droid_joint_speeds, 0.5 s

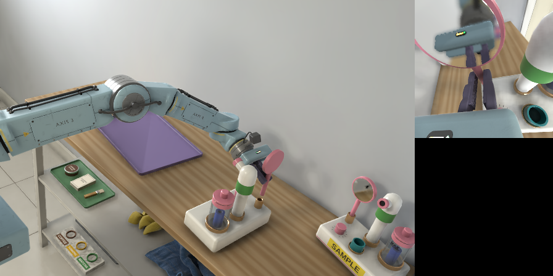R joints 12 73 -12 46 -89 80 -89, 717 -370 151, -10 -94 -34, -99 11 -1, 11. Torso joints 542. Base. Camera -111 -779 818, 67 51 -53, 68 -72 17

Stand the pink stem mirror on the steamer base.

[-0.01, 0.02, -0.02, 0.01, -0.02, 0.01, 0.02, 0.90, 0.000, 0.000, 0.000, 0.000]
